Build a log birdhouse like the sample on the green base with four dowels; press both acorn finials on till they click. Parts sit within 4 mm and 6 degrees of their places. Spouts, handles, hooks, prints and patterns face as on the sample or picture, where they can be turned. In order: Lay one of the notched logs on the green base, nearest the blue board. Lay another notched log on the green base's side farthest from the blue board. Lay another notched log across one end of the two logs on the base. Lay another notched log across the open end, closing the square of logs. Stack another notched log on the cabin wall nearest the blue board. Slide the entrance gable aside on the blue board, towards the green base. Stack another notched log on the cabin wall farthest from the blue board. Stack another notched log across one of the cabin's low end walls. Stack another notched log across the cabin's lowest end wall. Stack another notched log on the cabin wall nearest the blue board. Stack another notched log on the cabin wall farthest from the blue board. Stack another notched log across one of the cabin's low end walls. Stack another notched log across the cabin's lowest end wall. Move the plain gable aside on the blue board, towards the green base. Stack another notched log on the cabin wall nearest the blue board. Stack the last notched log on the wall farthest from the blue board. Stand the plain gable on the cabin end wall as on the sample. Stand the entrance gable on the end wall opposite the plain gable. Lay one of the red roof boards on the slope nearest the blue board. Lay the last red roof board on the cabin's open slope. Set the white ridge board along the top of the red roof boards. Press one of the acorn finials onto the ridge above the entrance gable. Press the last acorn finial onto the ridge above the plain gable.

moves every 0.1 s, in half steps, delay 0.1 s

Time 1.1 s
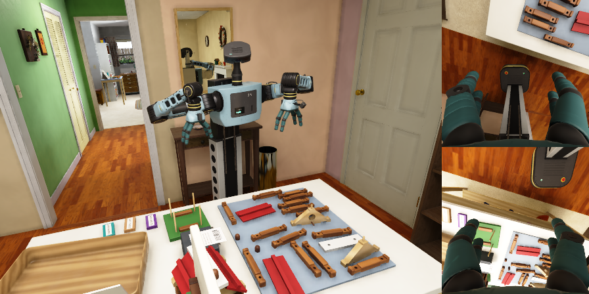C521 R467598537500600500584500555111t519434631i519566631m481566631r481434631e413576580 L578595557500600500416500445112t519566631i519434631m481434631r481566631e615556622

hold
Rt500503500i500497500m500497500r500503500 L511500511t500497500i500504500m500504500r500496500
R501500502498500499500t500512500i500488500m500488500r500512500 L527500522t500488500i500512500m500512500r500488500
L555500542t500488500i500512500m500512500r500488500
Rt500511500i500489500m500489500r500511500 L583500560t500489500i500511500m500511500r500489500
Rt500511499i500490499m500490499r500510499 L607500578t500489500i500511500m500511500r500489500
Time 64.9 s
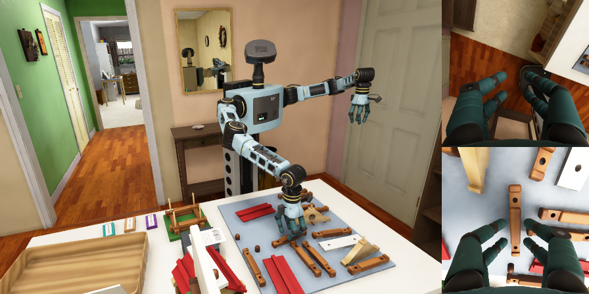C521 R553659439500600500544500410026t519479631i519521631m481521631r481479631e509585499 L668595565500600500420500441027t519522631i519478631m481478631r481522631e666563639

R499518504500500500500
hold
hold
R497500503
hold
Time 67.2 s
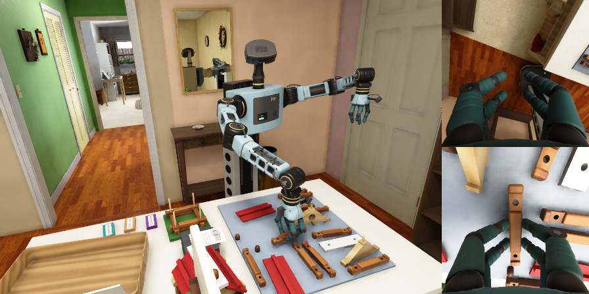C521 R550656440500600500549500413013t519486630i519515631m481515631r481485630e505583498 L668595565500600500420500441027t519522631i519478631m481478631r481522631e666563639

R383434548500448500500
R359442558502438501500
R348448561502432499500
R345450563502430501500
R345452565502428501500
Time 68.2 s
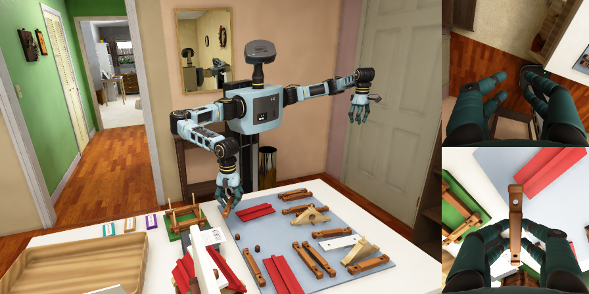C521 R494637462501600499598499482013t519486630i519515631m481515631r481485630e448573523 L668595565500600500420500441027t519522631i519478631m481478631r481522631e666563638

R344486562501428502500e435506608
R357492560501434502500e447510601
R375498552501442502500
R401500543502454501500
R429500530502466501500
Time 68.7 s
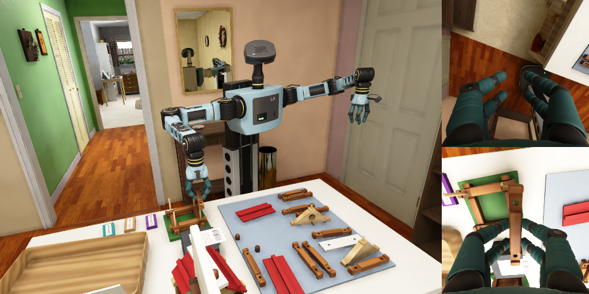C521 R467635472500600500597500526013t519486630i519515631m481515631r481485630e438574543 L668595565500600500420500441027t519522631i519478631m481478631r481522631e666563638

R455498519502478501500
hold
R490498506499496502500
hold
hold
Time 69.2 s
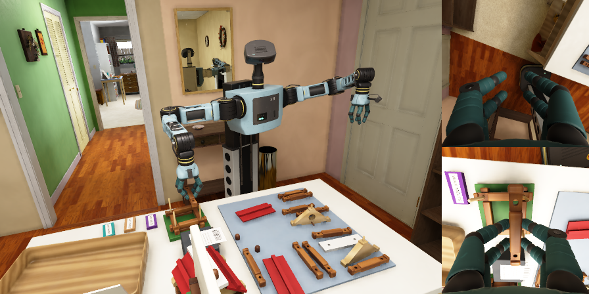C521 R461635474500600500594500535013t519486630i519515631m481515631r481485630e436574547 L668595565500600500420500441027t519522631i519478631m481478631r481522631e666563638

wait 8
R501498502
hold
Rt500527484i500456465m500457466
hold
hold
R511502505
R521506508500498500500
R530510512
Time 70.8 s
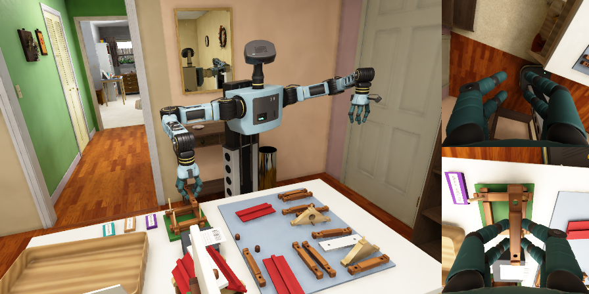C521 R463636475500600500594500535013t519486630i519515630m481515630r481485630e437574546 L668595565500600500420500441027t519522631i519478631m481478631r481522631e666563638

R532514513
R523516508500498500500
R513520506
R505526504
R501532502
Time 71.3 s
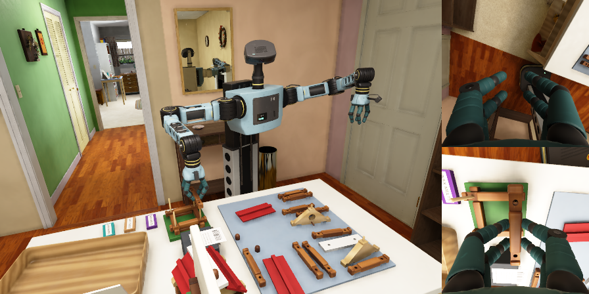C521 R467640476499600501593500536013t519486630i519515630m481515630r481485630e437574545 L668595565500600500420500441027t519522631i519478631m481478631r481522631e666563638

R499544502
R499556504e505508491
R501562504
R501562502
R499552502
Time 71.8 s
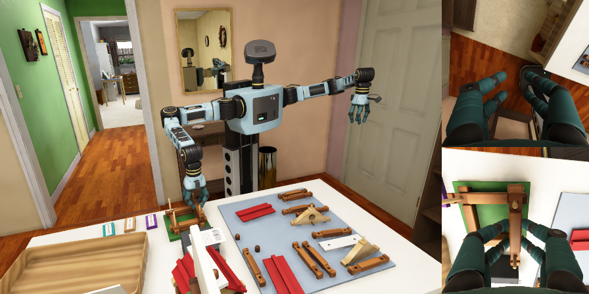C521 R467650476500600501593500536013t519486630i519515630m481515630r481485630e438575543 L668595565500600500420500441027t519522631i519478631m481478631r481522631e666563638

R499538502
R499522502
hold
hold
hold
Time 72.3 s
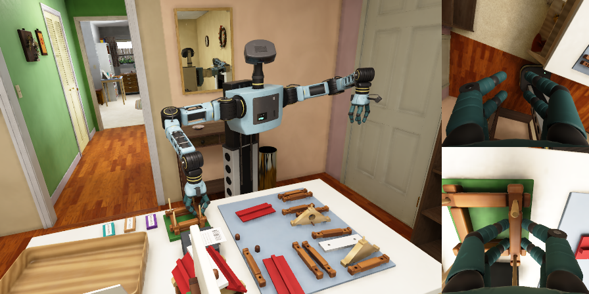C521 R467655476500600500593500536013t519486630i519515630m481515630r481485630e438575542 L668595565500600500420500441027t519522631i519478631m481478631r481522631e666563638

hold
Rt500521489i500464476m500465476r500535478
Rt500508497i500486494m500486494r500513495
Rt500499500i500501500m500501500r500499500
Rt500497500i500503500m500503500r500497500
Rt500496500i500505500m500505500r500496500
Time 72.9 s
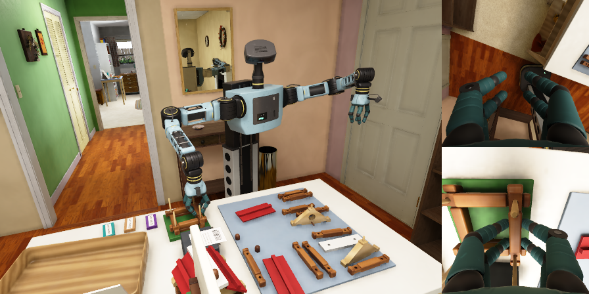C521 R467655476500600500593500536018t519483630i519517631m481517631r481483631e438575542 L668595565500600500420500441027t519522631i519478631m481478631r481522631e666563638

Rt500491500i500509500m500509500r500492500
Rt500492501m500509500r500492500
Rt500495501m500506500r500495500
R501498504i500502500m500502500
hold
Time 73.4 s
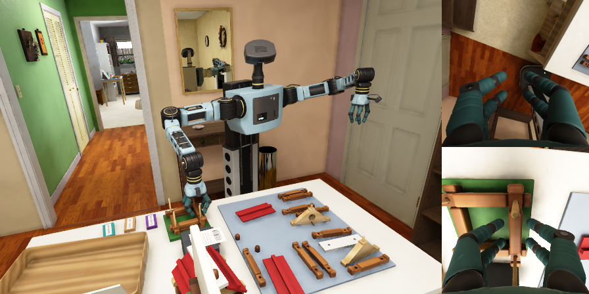C521 R467656476500600500593500536035t519475631i519526631m481526631r481475631e438575542 L668595565500600500420500441027t519522631i519478631m481478631r481522631e666563638

R501496502
R499484502
R499464502
R499428502
R506398502
R538396496500502500500
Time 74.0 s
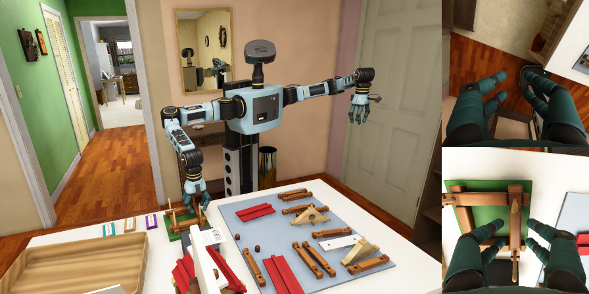C521 R467649476500600500593500536035t519475631i519526631m481526631r481475631e437574544 L668595565500600500420500441027t519522631i519478631m481478631r481522631e666563638

R579414491500504500500e514502464
R621448484500508500500e526504435
R649476479500510500500
R660494476501510498500
R666504478501510498500
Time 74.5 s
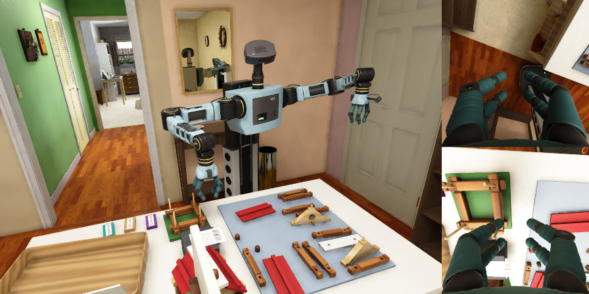C521 R489636472499600500595501531035t519475631i519526631m481526631r481475631e443574532 L668595565500600500420500441027t519522631i519478631m481478631r481522631e666563638

R666508478501510498500
R668508478499510498500
R668508478499510498500
R668508478499510498500e616496404
R668510478499510498500e627498415
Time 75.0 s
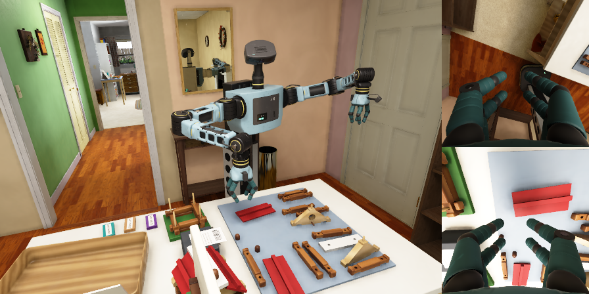C521 R519638467499600500597500525035t519475631i519526631m481526631r481475631e461574511 L668595565500600500420500441027t519522631i519478631m481478631r481522631e665563638

R668508478499510498500e637496424
R668508478499512498500
R668508478499512498500
R664508477498510499500
R658508478498510499500
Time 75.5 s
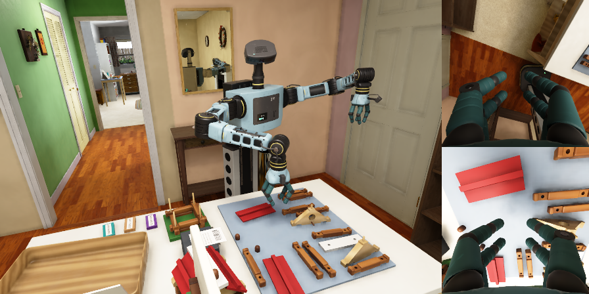C521 R553640462500600501598500518035t519475631i519526631m481526631r481475631e490574498 L668595565500600500420500441027t519522631i519478631m481478631r481522631e665563638

R640508481499508498500
R618506485497508497500
R586504491
R556502493
R530500496
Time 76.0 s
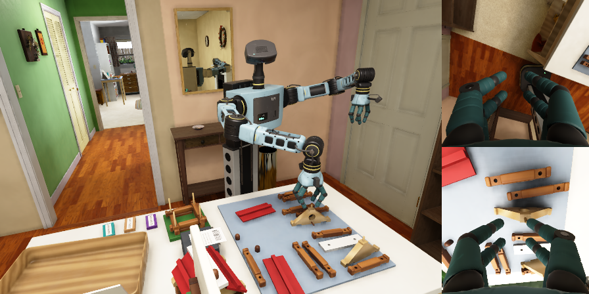C521 R578641459500600501599500513035t519475631i519526631m481526631r481475631e514576498 L668595565500600500420500441027t519522631i519478631m481478631r481522631e666563639

hold
hold
R498500499500502500500
hold
hold
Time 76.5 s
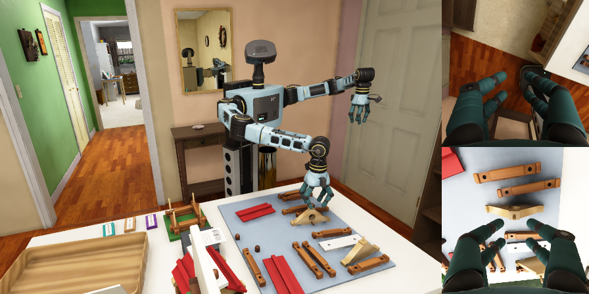C521 R581641458500600500599500512035t519475631i519526631m481526631r481475631e516576499 L668595565500600500420500441027t519522631i519478631m481478631r481522631e666563639

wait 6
R496498501
hold
hold
hold
R496512501500498500500
R496526501
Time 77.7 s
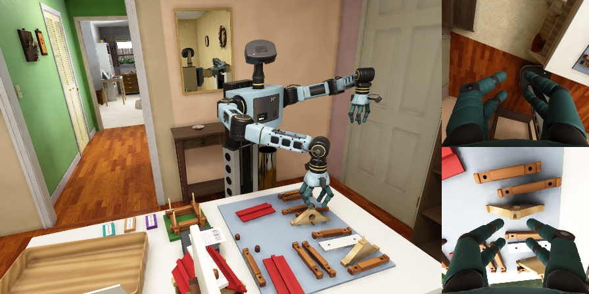C521 R580641458500600500599500512035t519475631i519526631m481526631r481475631e516576499 L668595565500600500420500441027t519522631i519478631m481478631r481522631e666563639

R496536501
R497540503e512512503
R498536501
R498530501
R498520501
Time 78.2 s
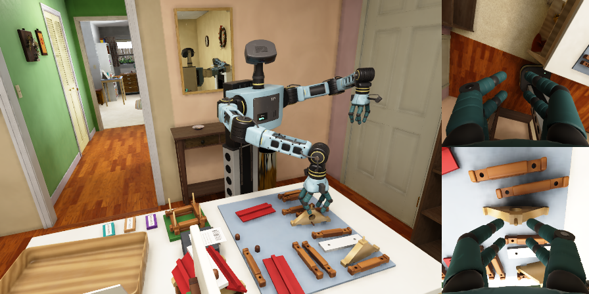C521 R580648458500600500599500513035t519475631i519526631m481526631r481475631e517579499 L668595565500600500420500441027t519522631i519478631m481478631r481522631e666563639

hold
hold
hold
hold
Rt500505500i500496500m500496500r500504500
hold
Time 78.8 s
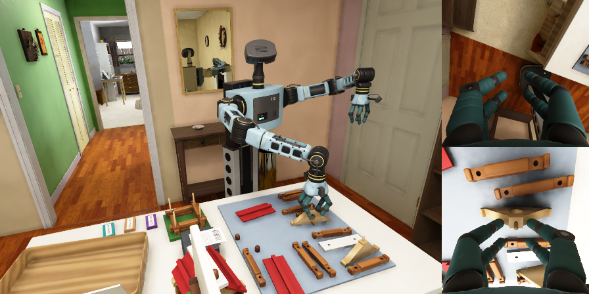C521 R580650458500600500599500513033t519476631i519525631m481525631r481475631e517580499 L668595565500600500420500441027t519522631i519478631m481478631r481522631e666563639

Rt500505500i500496500m500496500r500504500
Rt500505500i500496500m500496500r500504500
Rt500505500i500496500m500496500r500504500
Rt500505500i500496500m500496500r500504500
Rt500505500i500496500m500496500r500504500
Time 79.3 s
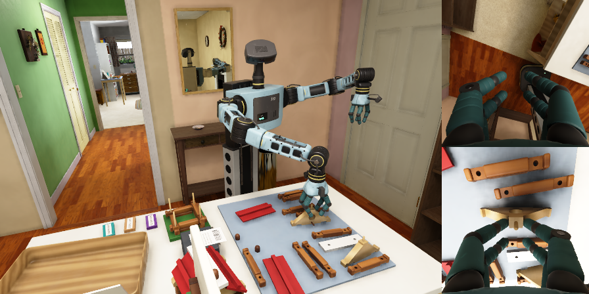C521 R580650458500600500599500513020t519483631i519520631m481519631r481482631e517580499 L668595565500600500420500441027t519522631i519478631m481478631r481522631e666563639

Rt500499500i500501500m500496500r500504500
Rt500499500m500496501r500504501
Rm500496501r500504501
Rm500496500r500504500
Rm500494500r500506500
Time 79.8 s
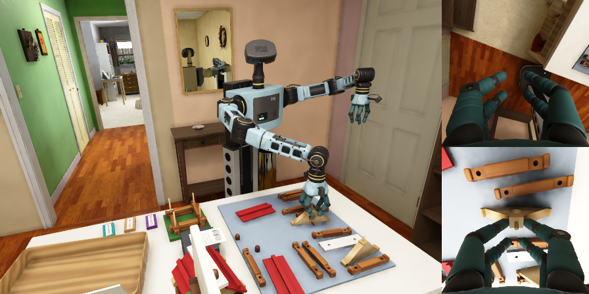C521 R580650458500600500599500513021t519483631i519521631m481513631r481487631e517580499 L668595565500600500420500441027t519522631i519478631m481478631r481522631e666563639

Rm500494500r500506500
Rm500495500r500505500
Rm500494500r500505500
Rt500508497i500489497m500490495r500510495
Rt500521491i500470487m500473483r500527483
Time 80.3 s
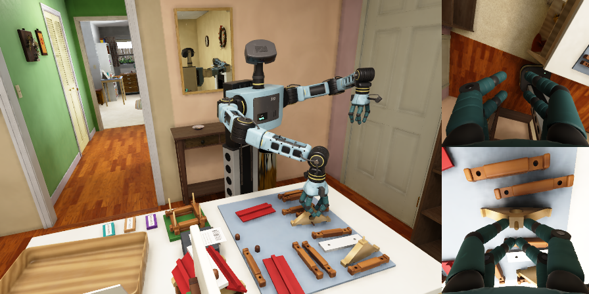C521 R580650458500600500599500513018t519485631i519519631m481506631r481494631e517580499 L668595565500600500420500441027t519522631i519478631m481478631r481522631e666563639

Rt500504499i500495499m500493497r500507497
Rt500515493i500477489m500476486r500524486
Rt500526485i500461475m500463470r500537470
Rt500530481i500455467m500458461r500542461
Ri500456468
hold
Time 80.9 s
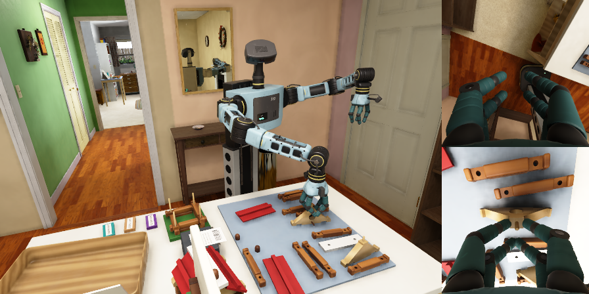C521 R580650458500600500599500513015t518487630i519518630m481505630r481495630e517580499 L668595565500600500420500441027t519522631i519478631m481478631r481522631e666563639

hold
Rt500528483
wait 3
R495492503
R491482502
R476478497
R452482493
R427488488
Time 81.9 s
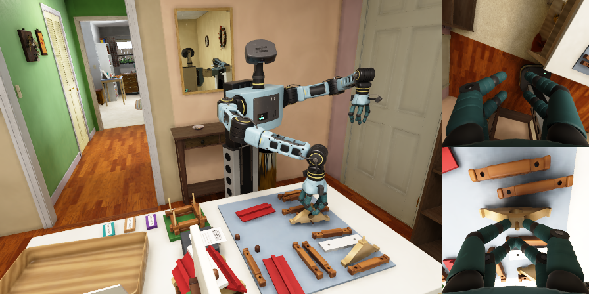C521 R577648457500600500599500513015t518487629i519518630m481505630r481496630e513578498 L668595565500600500420500441027t519522631i519478631m481478631r481522631e666563639

R411494484
R405498482
R408500481500502500500
R421504484
R441510490
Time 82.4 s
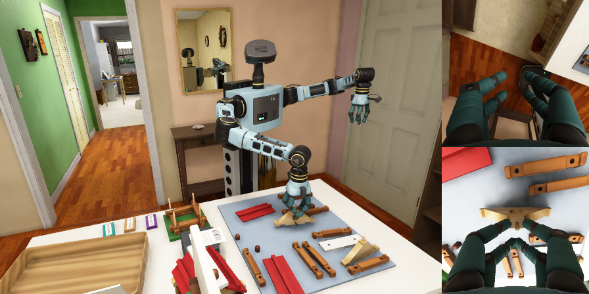C521 R560648454500600500599500512015t518487629i519518630m481505630r481495630e498578498 L668595565500600500420500441027t519522631i519478631m481478631r481522631e666563639

R464514494
R482516499
R492514500i500456467
hold
hold
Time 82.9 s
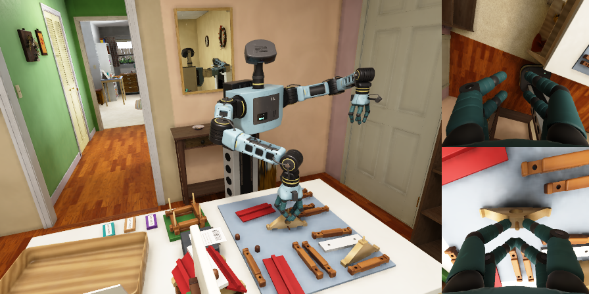C521 R555651453500600500599500512015t518487630i519518630m481505630r481496630e495579498 L668595565500600500420500441027t519522631i519478631m481478631r481522631e666563639

hold
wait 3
R501500502
hold
hold
hold
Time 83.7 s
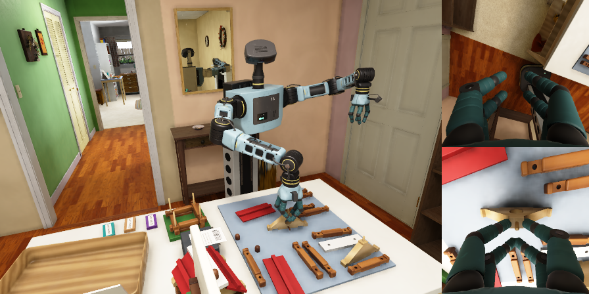C521 R556651453500600500599500512015t518486630i519518630m481505630r481495631e495579498 L668595565500600500420500441027t519522631i519478631m481478631r481522631e666563639

hold
Rt500515493i500474487m500475484r500525484
Rt500499500i500500501m500499500r500499500
Rt500498500i500502500m500502500r500498500
Rt500497500i500504500m500504500r500496500
Rt500490501i500511500m500516500r500485500
Rt500487501i500513500m500518500r500483500
Rt500492501i500508500
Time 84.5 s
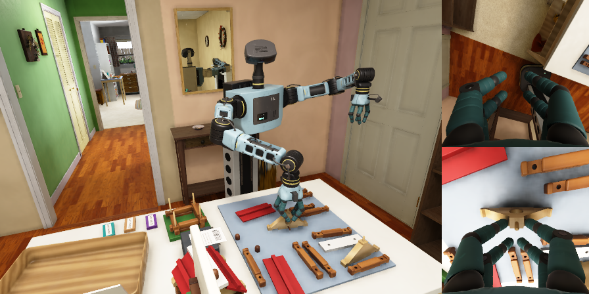C521 R556651453500600500599500512039t518474631i519529631m481520631r481480631e496579498 L668595565500600500420500441027t519522631i519478631m481478631r481522631e666563639

Rt500499500i500499500r500492500
Ri500495500
Rt500501500
hold
hold
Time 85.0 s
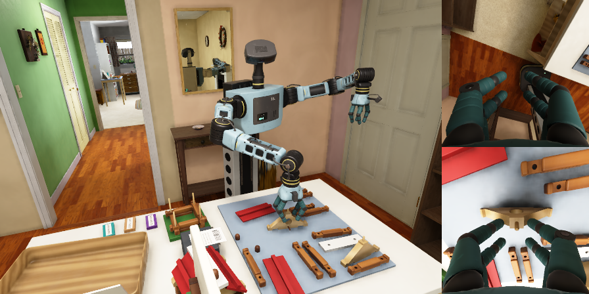C521 R556651453500600500599500512035t518474631i519526631m481525631r481475631e496579498 L668595565500600500420500441027t519522631i519478631m481478631r481522631e666563639

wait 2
R499490504e502492499
R499476504e501484498
R500454506500506500500
R506434516500518500500
R513434528500536500500
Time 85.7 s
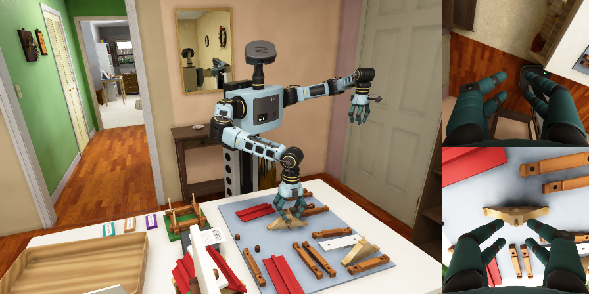C521 R556645453500600500600500509035t518474631i519526631m481525631r481475631e494576498 L668595565500600500420500441027t519522631i519478631m481478631r481522631e665564638

R523454544500556500500
R529476554500570500500
R533492561501580498500
R532502563501582498500
R532514563501584498500e513500497
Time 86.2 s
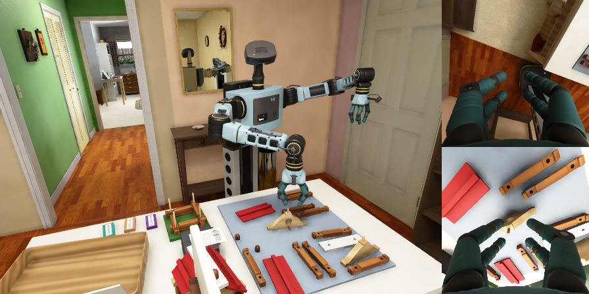C521 R562640463500600499593499463035t518474631i519526631m481525631r481475631e493574498 L668595565500600500420500441027t519522631i519478631m481478631r481522631e665564638

R532526563502584501500
R534538564502584499500
R532544563502584499500
R533548561501582498500
R530546556500576500500
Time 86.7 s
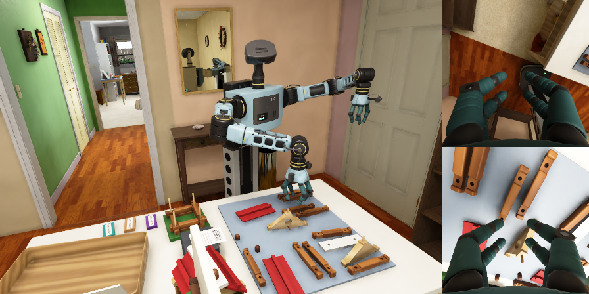C521 R569648477500600499553500415035t518474631i519526631m481525631r481475631e497576498 L668595565500600500420500441027t519522631i519478631m481478631r481522631e666563638

R525540551500566500500
R520532541501552498500e521510500
R513520528501536498500
R508512517501522498500
hold
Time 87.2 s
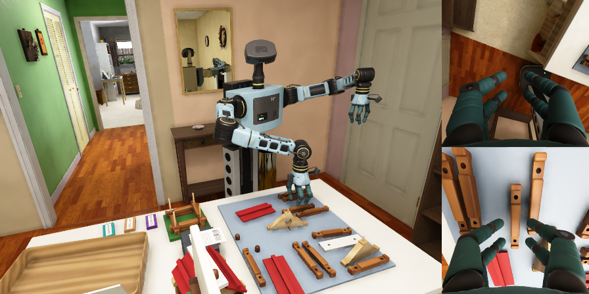C521 R573653483500600500526500403035t518474631i519526631m481525631r481475631e500578498 L668595565500600500420500441027t519522631i519478631m481478631r481522631e666563638

hold
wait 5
R496498501
hold
hold
hold
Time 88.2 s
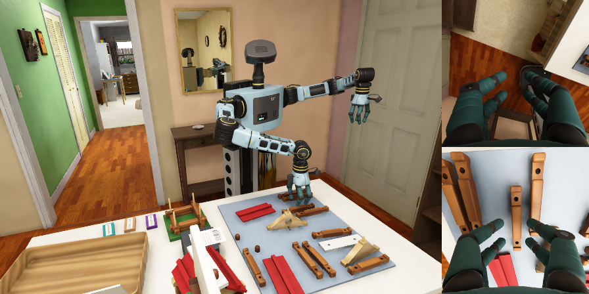C521 R573653483500600500525500403035t518474631i519526631m481525631r481475631e500578498 L668595565500600500420500441027t519522631i519478631m481478631r481522631e666563638

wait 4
Rt500503499i500496499m500495499r500505499
Rt500512497i500481495m500481494r500520494
Rt500504499i500494498m500493498r500507498
Rt500513496i500480493m500480493r500520492
Rt500497502i500507503m500507503r500492503
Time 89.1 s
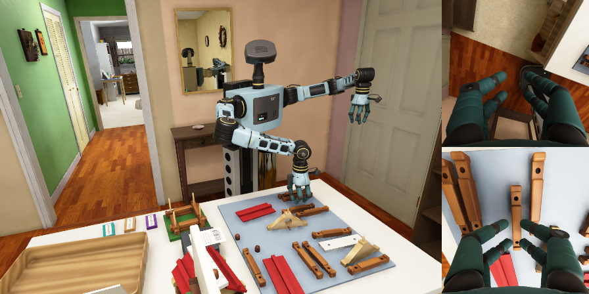C521 R573653483500600500525500403009t518485628i519511627m481510627r481491627e500578498 L668595565500600500420500441027t519522631i519478631m481478631r481522631e666563638

Rt500496502
hold
hold
hold
hold
R499512502499498502500m500501500
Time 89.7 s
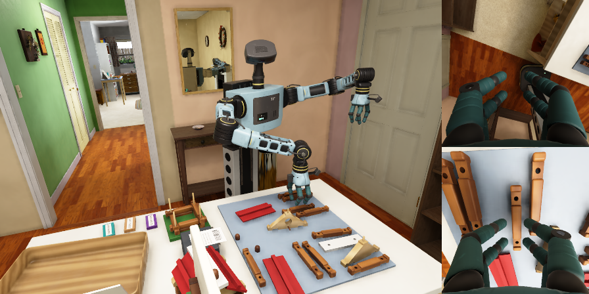C521 R573653483500600500525500403026t518479631i519521631m481521631r481479631e500578498 L668595565500600500420500441027t519522631i519478631m481478631r481522631e666563638

R502526501
R502538501500496500500
R500542500500498500500
R499538502
R498532501
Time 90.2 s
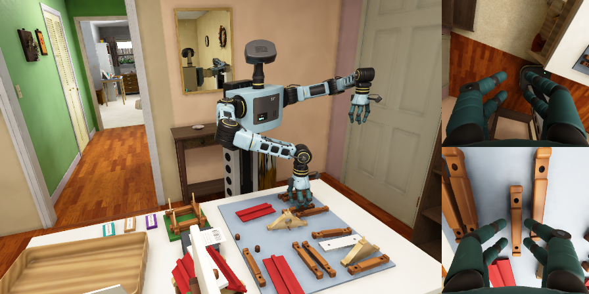C521 R573659483500600500526500403026t518479631i519522631m481521631r481479631e502581498 L668595565500600500420500441027t519522631i519478631m481478631r481522631e666563638

R498520501
hold
hold
hold
hold
